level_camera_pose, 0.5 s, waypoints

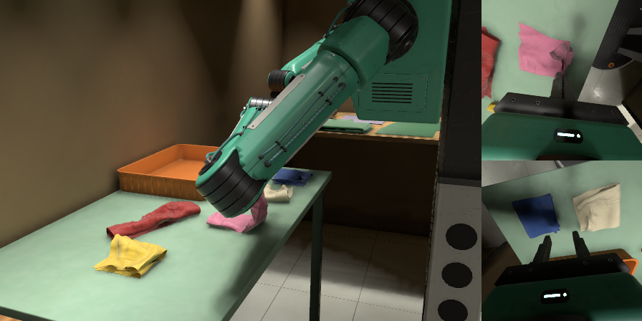R 130 348 1509, 0 100 0, -37 0 -93, 44. L 40 388 1157, -7 100 3, 93 8 -36, 2. Base. Camera 489, 0 26 97, 100 1 0
R532587627500600500463500407044 L510597539493600503593508464002 B500500500

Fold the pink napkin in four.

L499599544522597492591476465004
